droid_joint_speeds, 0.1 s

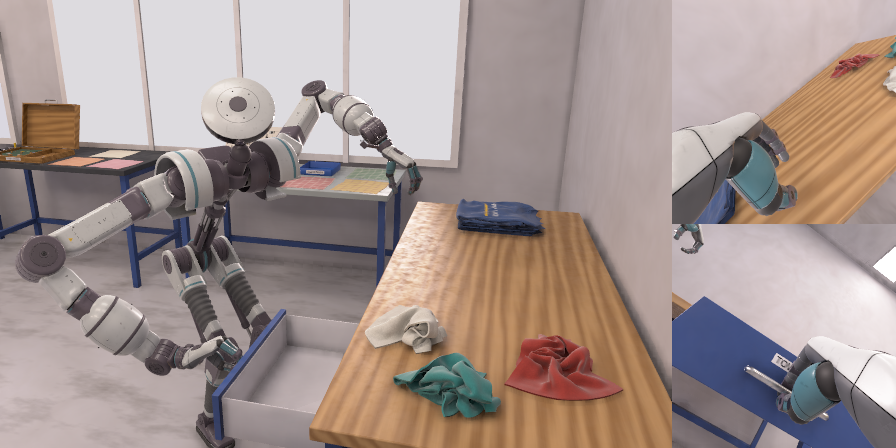R joints 61 78 -85 114 -106 -54 160, 560 -295 680, 74 45 -50, 43 26 86, 0, tips 21 51 151, 26 65 153, 6 61 153. L joints 79 131 -42 139 82 -45 54, 462 523 1054, 9 3 -100, -94 -34 -9, 41, tips 21 -27 153, 30 -88 155, 6 -89 154. Torso joints 322. Base. Camera 1775 -1068 1587, -69 65 -31, 69 73 0

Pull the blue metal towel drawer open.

[-0.03, 0.04, -0.01, 0.02, -0.03, -0.05, 0.01, 1.00, 0.000, 0.000, 0.000, 0.000, 0.000, 0.000, 0.000, 0.000, 0.000, 0.01, 0.00, -0.01, 0.00, 0.00, 0.00, 0.00, 0.65, 0.000, 0.000, 0.000, 0.000, 0.000, 0.000, 0.000, 0.000, 0.000, 0.000, 0.000, 0.000, 0.00]
